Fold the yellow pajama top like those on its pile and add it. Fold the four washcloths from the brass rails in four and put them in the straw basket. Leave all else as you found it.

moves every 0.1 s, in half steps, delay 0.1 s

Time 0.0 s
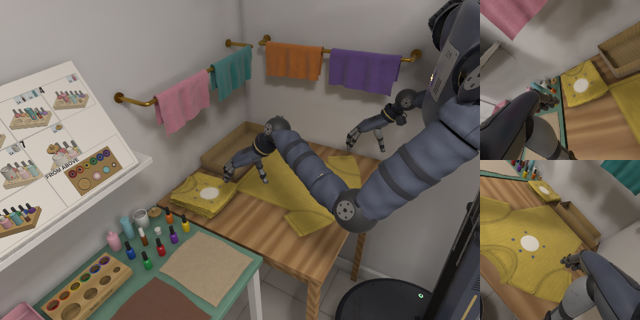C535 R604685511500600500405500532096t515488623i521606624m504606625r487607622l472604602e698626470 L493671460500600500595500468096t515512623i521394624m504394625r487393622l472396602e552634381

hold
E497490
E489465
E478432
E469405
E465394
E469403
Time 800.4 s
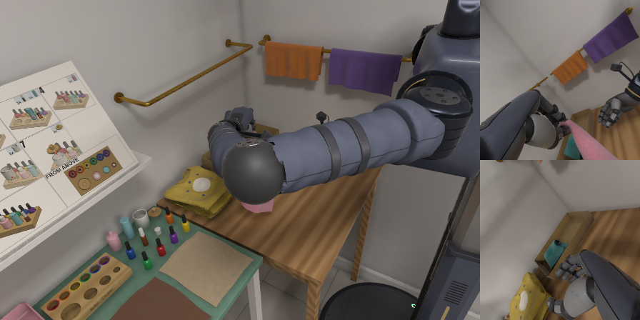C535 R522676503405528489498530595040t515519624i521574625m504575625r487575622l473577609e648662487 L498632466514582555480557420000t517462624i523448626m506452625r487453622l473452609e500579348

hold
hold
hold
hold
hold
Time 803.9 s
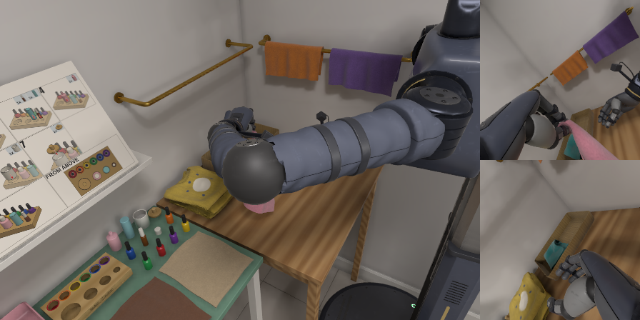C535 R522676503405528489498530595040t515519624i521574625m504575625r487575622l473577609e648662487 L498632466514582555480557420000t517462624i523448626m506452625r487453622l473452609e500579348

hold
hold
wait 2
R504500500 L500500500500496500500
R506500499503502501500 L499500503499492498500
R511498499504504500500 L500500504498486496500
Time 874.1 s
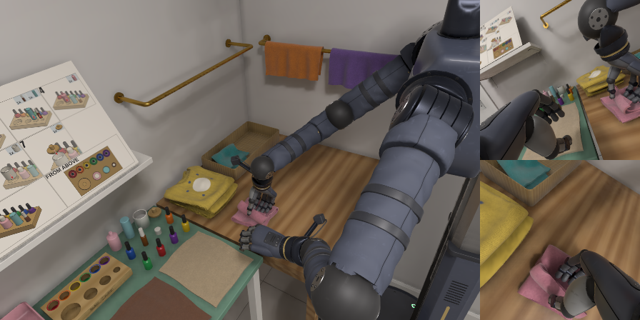C535 R495709464462589477544540580035t515522625i521572626m504572626r488570623l472573610e570637492 L497694414467584544579550464033t515478624i521429625m504429625r488428622l472426609e529617321

Ri500501500r500505499
Rm500502500r500505499
hold
hold
hold
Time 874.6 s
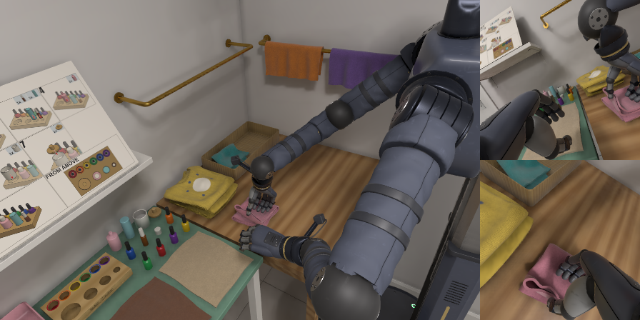C535 R495709464462589477544540580041t515519625i521574626m504575625r488576621l473577609e570637492 L497694414467584544579550464033t515478624i521429625m504429625r488428622l472426609e529617321

Rr500501501
Rm500500501
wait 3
Rr500500501
hold
R499502498
R496500495e492492497
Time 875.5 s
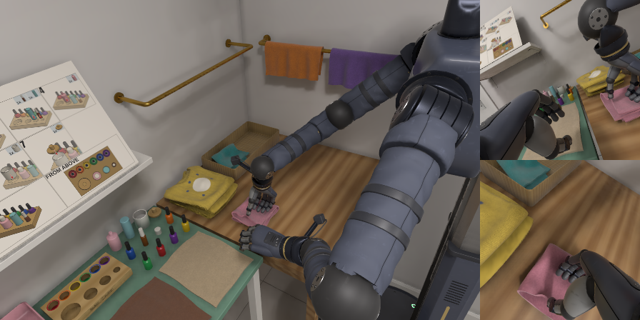C535 R495709464462589477544540580041t515519625i521574626m504575626r488575622l473577609e570637492 L497694414467584544579550464033t515478624i521429625m504429625r488428622l472426609e529617321

R493500490m500499500r500500499e487486495
R490500485e486486489
R490500483
R489498481
R490498483r499500500
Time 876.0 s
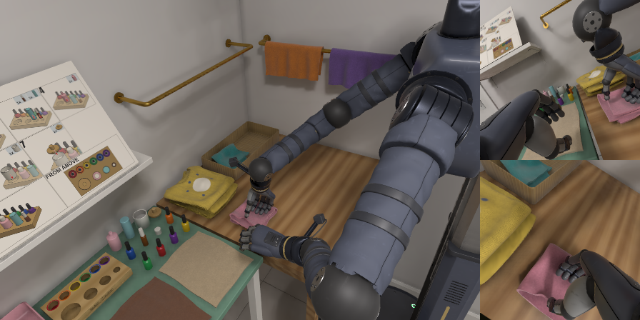C535 R494709461462589477544540580041t515519625i521574626m504574626r488575621l473577609e567635489 L497694414467584544579550464033t515478624i521429625m504429625r488428622l472426609e529617321

R489498481
R490498483
R490498485
R494498492r501500500
hold
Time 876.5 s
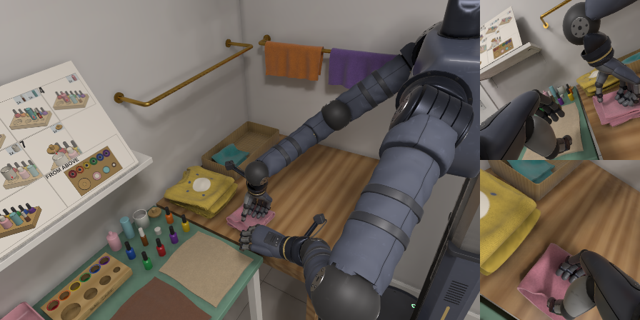C535 R491709457462589477544540580041t515519625i521574626m504574626r487575621l473577609e565633483 L497694414467584544579550464033t515478624i521429625m504429625r488428622l472426609e529617321

hold
Rt500497500i500503500m500503500r500503500l500503500
R500498500t500489500i500512500m500512500r500512500l500512500
Rt500489500l500511500
R501498502l500506500
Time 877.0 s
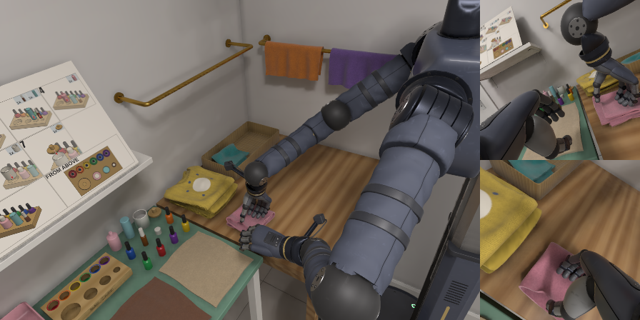C535 R490708456462589477544540580049t515515625i521579626m504579626r488579621l472583610e565633482 L497694414467584544579550464033t515478624i521429625m504429625r488428622l472426609e529617321

Rm500504500r500504500
R501500502
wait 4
Rr500501501
hold
hold
R500492500t500502500i500501500m500500499r500495500l500495500
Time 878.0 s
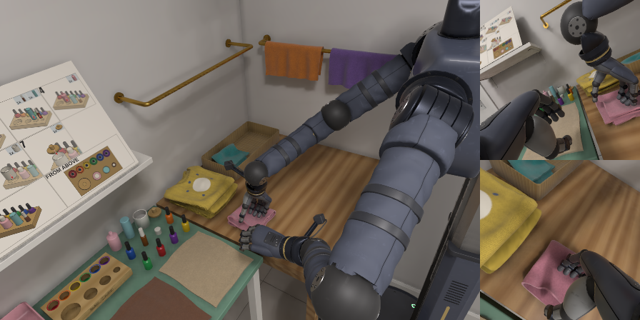C535 R491708456462589477544540580064t515507625i521586626m504586625r488587622l472589609e565633483 L497694414467584544579550464033t515478624i521429625m504429625r488428622l472426609e529617321

R500484500t500511500i500497500m500497500
R501474502t500502500i500501500m500499500l500498499
R501468502t501511499i500494499m500496500r500497499l500499499
R501468502500498500500t500496499i500499499m500499500r500502499l500503500
R504472503504494498500t500495500r500503500
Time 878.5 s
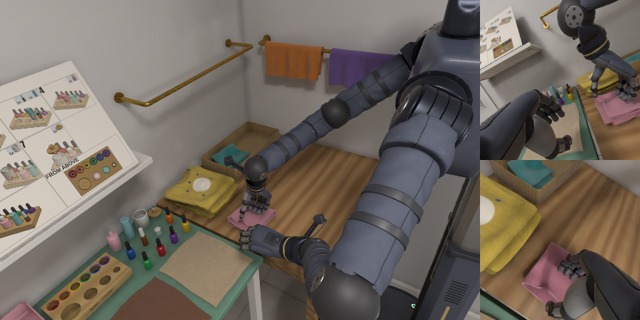C535 R491703457462589477544540580055t515514625i521584626m504584625r488582622l472584609e565632486 L497694414467584544579550464033t515478624i521429625m504429625r488428622l472426609e529617321

R504476505509486496500i500502500m500501500
R508480507514480493500
R512484512516478492500e493486514
R516486515516476492500
R519488517516476492500
